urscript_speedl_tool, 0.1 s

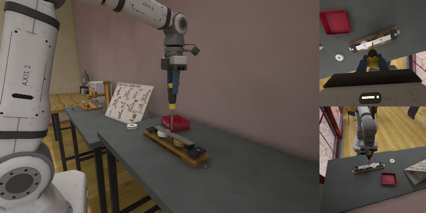R 49 82 598, -2 100 0, 39 1 -92, 30. Camera 1170, 0 24 97, 100 0 0

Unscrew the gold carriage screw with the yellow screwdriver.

speedl(in_tool([0.000, 0.000, 0.000, 0.00, 0.00, 0.00]), a=5)
rq_move(206)
